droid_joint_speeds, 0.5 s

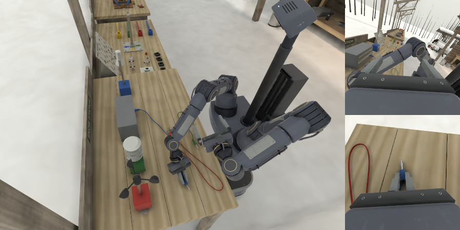R joints -42 76 -18 61 52 52 78, 477 262 16, -17 61 -77, 96 27 0, 14. L joints 35 7 15 104 58 98 76, 373 174 366, 2 -100 -7, -97 -3 25, 110. Torso joints 487. Base. Camera 668 621 1010, -19 -62 -76, -97 26 3

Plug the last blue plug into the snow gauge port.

[0.01, -0.16, -0.02, 0.15, -0.02, 0.02, -0.01, 1.00, 0.00, 0.00, 0.00, 0.00, 0.00, 0.00, 0.00, 0.00, 0.000, 0.000, 0.000, 0.000]
